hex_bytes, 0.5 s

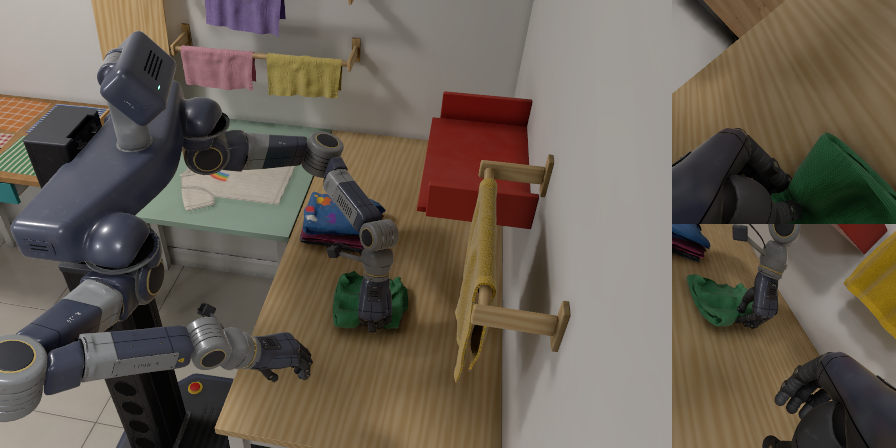R -105 1020 762, 12 99 8, 86 -14 50, 30, tips 15 24 124, 21 69 125, 4 69 125, -13 70 122, -28 72 109. L 72 1152 1006, 2 96 27, 10 -27 96, 1, tips 15 -34 125, 20 -50 126, 3 -51 125, -13 -47 122, -28 -49 110. Base. Camera 1982, 0 64 77, 100 0 0

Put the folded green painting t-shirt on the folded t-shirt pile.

8047FE7FE800800800AF180080080080080080080080080080080080080080080082F9ED5F495681076BFFF800800800800800800800800800800800800800800800800800800
